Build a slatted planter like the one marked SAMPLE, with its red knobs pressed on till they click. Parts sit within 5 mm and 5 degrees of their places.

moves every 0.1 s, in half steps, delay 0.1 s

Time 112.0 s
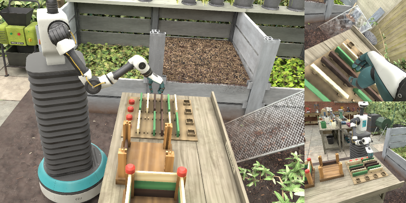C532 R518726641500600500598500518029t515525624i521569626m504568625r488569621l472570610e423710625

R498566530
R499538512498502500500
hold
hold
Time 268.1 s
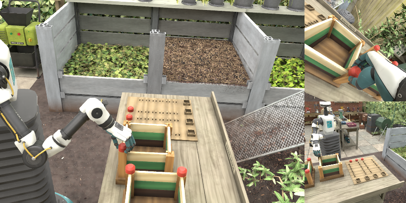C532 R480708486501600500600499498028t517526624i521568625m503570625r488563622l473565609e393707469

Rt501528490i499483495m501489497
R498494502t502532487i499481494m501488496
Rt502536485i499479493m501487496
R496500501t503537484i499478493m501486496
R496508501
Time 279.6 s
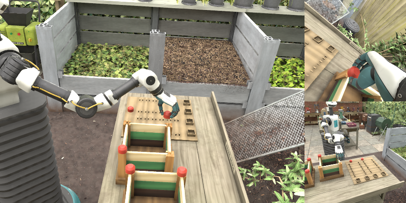C532 R531700540499600500600501500032t515525624i521571625m503572625r487565622l472568609e434682524

R504518488
hold
R495496502499500497500
hold
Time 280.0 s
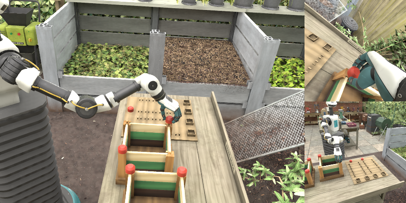C532 R533704538500600500600500498032t515525624i521571625m503572625r487565622l472568609e434681523

R497496501
R497498501t502532488i499481494m501487495
R496508503t503536485i499478493m501486495
R494522504t503537485m501485495
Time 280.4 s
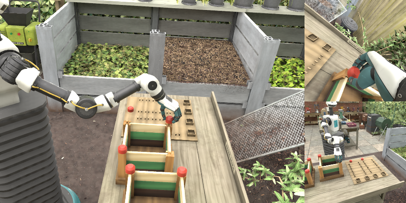C532 R533704538500600500600500498032t515525624i521571625m504572625r487565622l472568609e434682523

R494532504i499478493
R496534500
R497538501
R496536500
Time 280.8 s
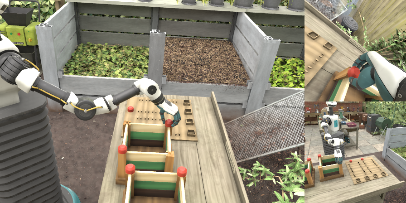C532 R533710538501600500600499498031t514525624i521571625m504572625r487565622l472568609e433684522

R496540500
Rt505538483m501487496
R500530500
hold
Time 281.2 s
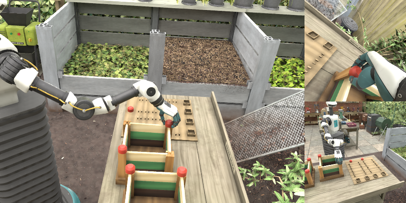C532 R533712538502600500600498498028t515528623i521569625m504572625r487565622l472568609e432684522

hold
hold
R493510501
R495494502
R495482502
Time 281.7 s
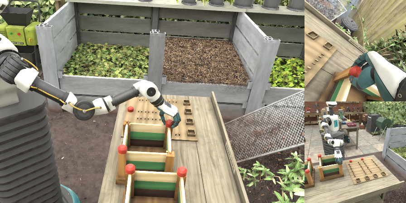C532 R533712538502600500600498498028t515528623i521569625m504572625r487565622l472568609e432685522

R496470503
R494470504
R492478503
hold
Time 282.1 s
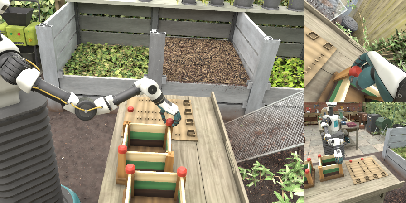C532 R534709538501600500600499498028t515528623i521570625m504572625r487565622l472568609e433684522

hold
hold
hold
R496502500
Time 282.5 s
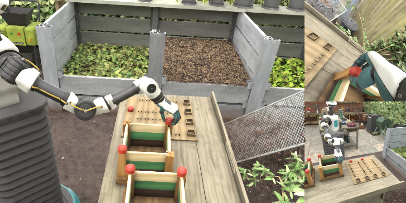C532 R533708538501600500600499498028t515528623i521570625m504572625r487565622l472568609e433684522

R496510500
R496514500
R495514502
R495506502
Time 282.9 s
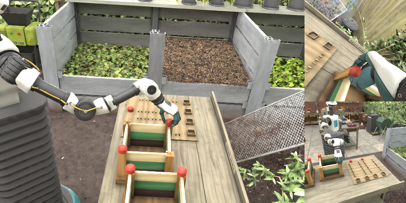C532 R533710538501600500600499498028t515528623i521570625m504572625r487565622l472568609e432684522

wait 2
R496498500t503527490i499485496m501490497
Rt501510498i500495499m500496499
Rt500499500i500501500m500501500r500501500l500501500
Rt500497500i500503500m500503500r500504500l500504500
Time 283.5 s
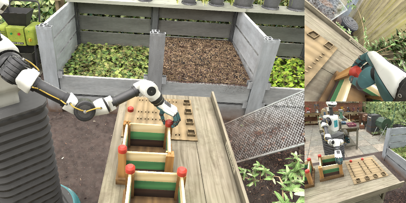C532 R533712539501600500600499498029t515527623i521570625m504573625r487565622l472568609e432685522

Rt500496499i500505500m500505500r500506500l500506500
Rt500480500i500518500m500515500r500515500l500519500
Rt500477500m500513500l501515500
Rt500479500i499508500m501506500r500513500
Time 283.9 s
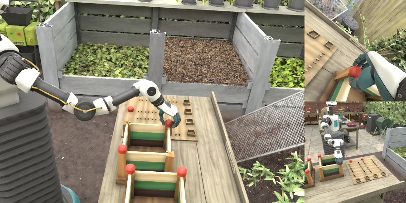C532 R533712538500600500600500498044t515520623i522578625m503580625r487573622l472577610e432685522

Rt500487500l500503499
Rt500500501i500498500
Rt500507501m500499500
Rl500501500
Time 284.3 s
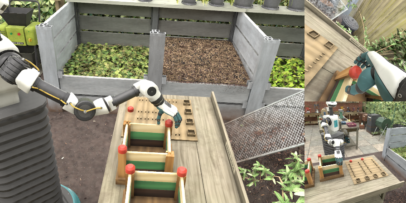C532 R533712539500600500600500498072t515499624i521586625m504586625r487586622l473587609e432685522

Rt500506500
Rt500504500
R497492501t500504500
R497464501
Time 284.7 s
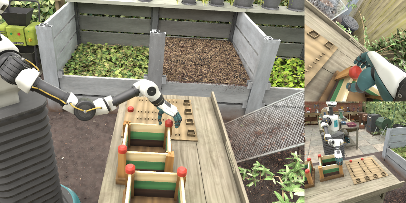C532 R533712539500600500600500498064t515507624i521586625m504586625r487586622l473589609e432685522

R495434504t500501500
R483414525500496500500t500499500
R467420551500490500500
R450448580500482500500
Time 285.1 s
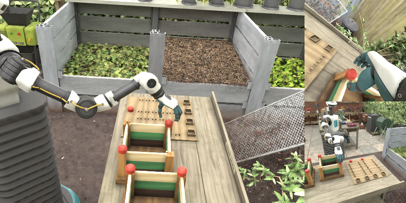C532 R531700541500600500600500500062t515509624i521586625m504586625r487586622l473588609e434682524

R442480596500478500500
R438504605500476500500
R438514605500478500500
R438524603500478500500
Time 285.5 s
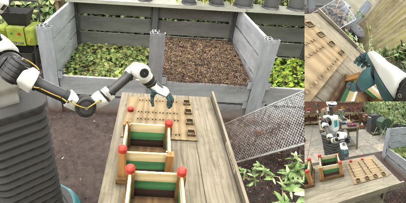C532 R521697560501600500599499514063t515508624i521586625m504586625r487586622l473588609e431686531

R440534600499478502500
R443546594499480502500
R444554593502480501500
R444560593502480501500
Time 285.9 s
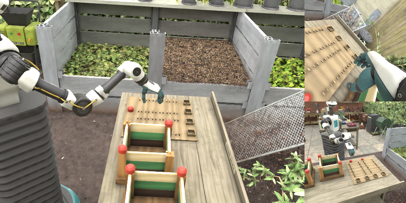C532 R510705579500600499596500527063t515508624i521586625m504586625r487586622l473588609e423692542

R445560591500480500500
R448560590500480500500
R447560590500480500500
R446560589500480500500
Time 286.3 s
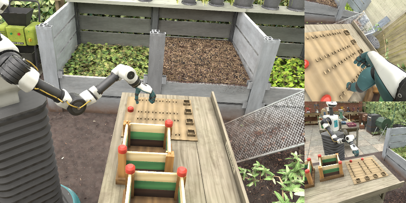C532 R499717597500600500591500541063t515508624i521586625m504586625r487586622l473588609e413698552

R445560591501480498500
R445560591501480498500
R446560589500482500500
R445560591500482500500
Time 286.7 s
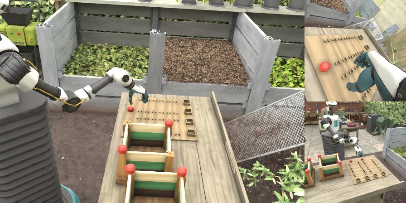C532 R489730614500600500585500553063t515508624i521586625m504586625r487586622l473588609e404700560

R449558586500482500500
R458558569503484499500
R473554545503490499500
R486534520500496500500
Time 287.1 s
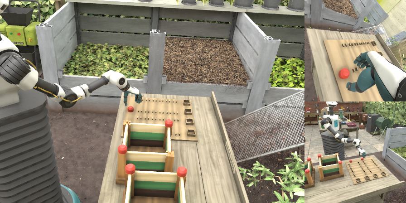C532 R480742630500600500579500562063t515508624i521586625m504586625r487586622l473588609e398698568

hold
hold
hold
hold
R497516501t500512500i500487500m500488500r500489499l500488500
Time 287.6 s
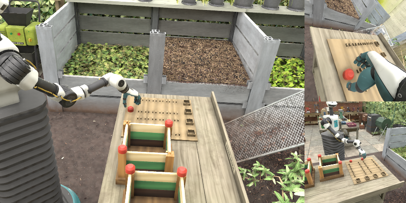C532 R480745631500600500578500563063t515508624i521586625m504586625r487586622l473588609e397698569

R497534501l500487500
R498546499t500511500i500488500m500488500r500488500l500489500
R498538499t500510500i500493500m500493500r500489500l500491500
R497524501t500508500m500495500r500495500l500495500
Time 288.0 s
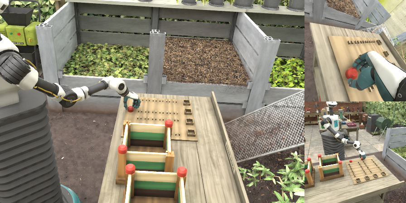C532 R480752631500600500578501563037t515520624i521572625m504573626r487573622l473575609e398698568

Rt500498500i500499500m500499500r500495500l500495500
Rt501513496i499492498m500495498
Rt503529490i499485496m500491497
Rt504540484i499480494m500488496
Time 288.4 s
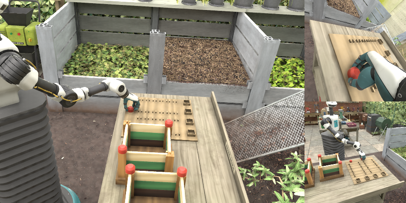C532 R479754631500600500578500563033t515523624i521570625m504571625r487567622l472569609e398697568

Rt503537485i499479494
Rt503538484i499477492m501485495r500497500l500497500
Rt503535486i499477493
Rt503533487i499478493
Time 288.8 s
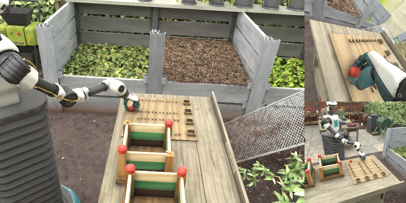C532 R480754631500600500578501562030t516526623i521570625m503572625r487565622l472567609e398698568

R498490499t502530489i500480494m501486496
R497466496t502528490i500482495m501487496
R497436492501502498500t501525492i499483496m501488497
R497418467501508498500t501524493i499485496
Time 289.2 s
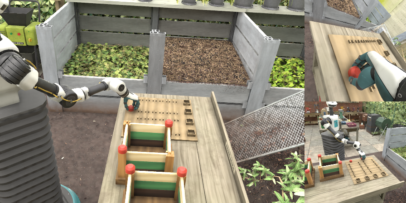C532 R480751631500600500578500562030t516525624i522570625m504571626r487564622l472565609e398698568

R498418438500514500500t501522493m501489496
R498428411499518502500t501521494i499487497m501490497
R499434401499520502500t501520494i499488497
R499442396499522502500t501521494
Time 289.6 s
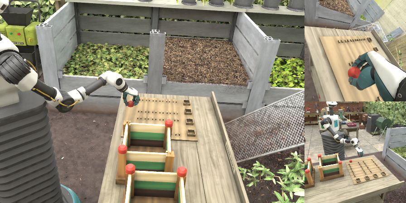C532 R480736618500600500584500555031t515524624i522569625m504571626r487564622l472565609e394703564

R500442394500524500500
R500444394498524499500t501522494
R498444394498522499500
R499444396499522502500
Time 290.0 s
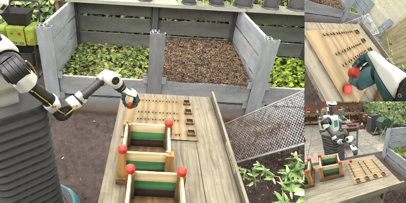C532 R480726598501600500591499541031t515524624i522569625m504571626r487564622l472565609e394709554

R499442396499522502500
R500442394499524502500
R499442396498524499500
R499442396500522500500
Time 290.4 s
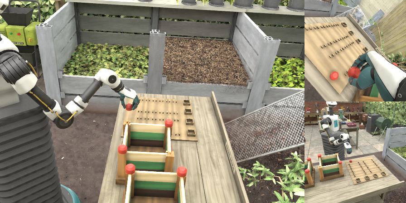C532 R480715577500600501596500527031t515524624i522569625m504571626r487564622l472565609e398711541

R498442398500522500500i499487497
R497442395499522502500
R498444398497522501500
R498448402498522499500
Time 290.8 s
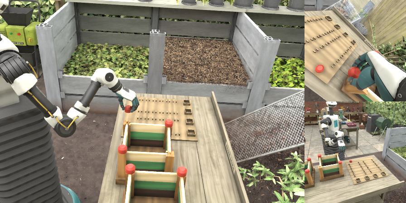C532 R481705557500600501599500512031t515524624i522569625m504571626r487564622l472565609e406710522

R500456408500520500500
R498484429500516500500
R497520453499510502500
R497536480
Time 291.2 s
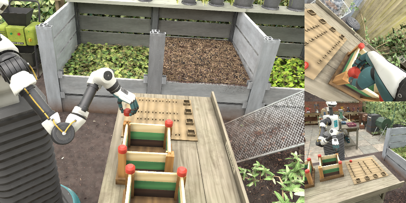C532 R481699540500600500600500499031t515524624i522569625m504571626r487564622l472565609e413699494

R497520496500502500500
Rt502521494i499488497
R500498504
hold
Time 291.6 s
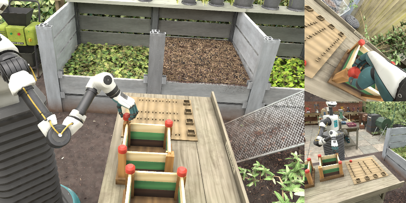C532 R481703539500600500600500498031t515524624i522569625m504571626r487564622l472565609e411697487

hold
hold
R498500504
R497512505t503532488i498482494m500487495
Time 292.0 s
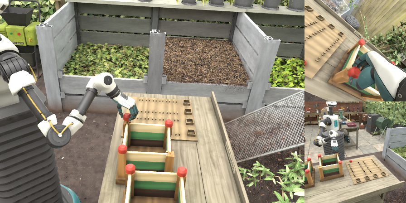C532 R481704538500600500600500498031t515524624i522569625m504571626r487564622l472565609e411697487

R498528508t504538485i498479493m500486495
R499536506t504540483i499477492m501484494r500498500l500498500
R498538504
R499538502
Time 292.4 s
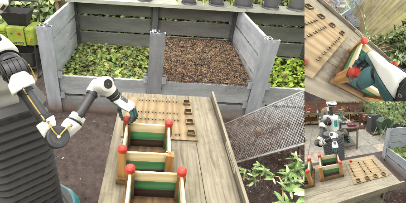C532 R481709539500600500600500498030t515525624i521568625m504570625r487563622l472564609e408700489

R499540502
R497536501
Rm500485496
hold
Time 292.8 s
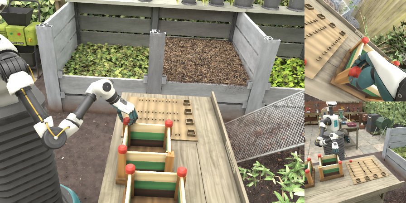C532 R481712540503600501600497498027t516526623i522567625m504570625r487562622l472563609e405703489

hold
hold
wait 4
R498514499
R496498500
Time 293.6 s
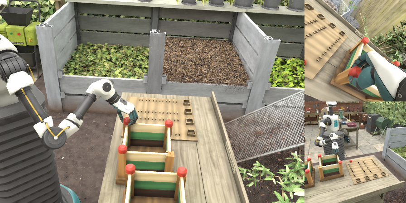C532 R481712540503600501600497498027t516526624i522567625m503570625r487562622l472563609e405703489

R497484501
R495472504
R495470506
R493480505
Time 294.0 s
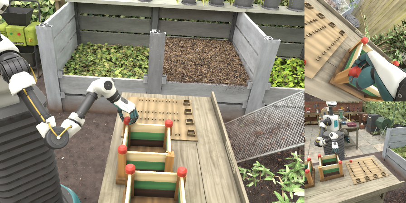C532 R481709539501600500600499498027t516526624i522567625m503570625r487562622l472563609e407701489

hold
hold
hold
R497504501
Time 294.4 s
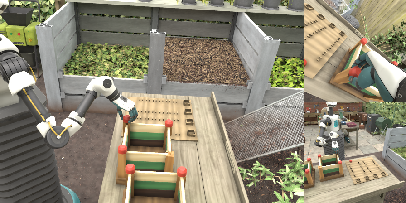C532 R481708540501600500600499498027t516526624i522567625m503570625r487562622l472563609e408701490

R496512503
R496516503
R498514504
R498508504
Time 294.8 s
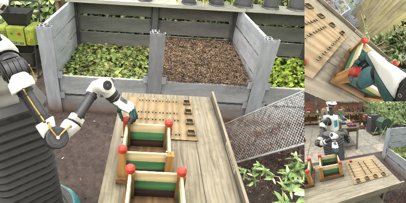C532 R481711540501600500600499498027t516526624i522567625m503570625r487562622l472563609e407702490

R496504503
hold
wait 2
Rt501521494i499489497m501492498
Rt499500500i500499500m500499500
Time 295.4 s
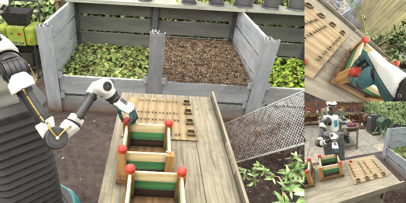C532 R481711540501600500600499498027t516526624i522567625m503570625r487562622l472563609e406703490

Rt500498500i500502500m500502500r500502500l500502500
Rt500497499i500504500m500504500r500505500l500505500
Rt500490499i500511500m500510500r500514500l501513500
Rt500480500i499521500m501516500r500519500l498522500
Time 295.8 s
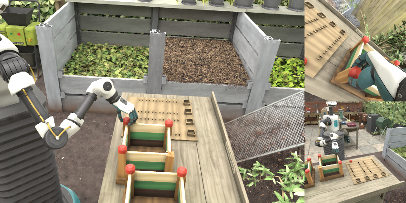C532 R480712540500600500600500498034t516522624i522571625m503573625r487566622l472567610e406703490

Rt499485500i499514500m501520499l500518500
Rt499493501i499506500m501518499r500511500
Rt499500500m501512499l501503499
hold
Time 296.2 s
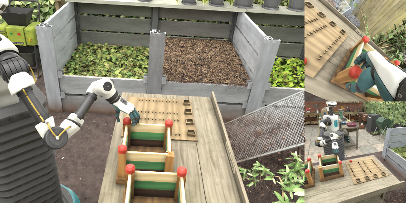C532 R480712540500600500600500498069t515506624i521587625m504595624r487585622l472588610e406703490

R499480502t500501500m500497501
R498450504m499490501
R498424517m499489501
R499416542
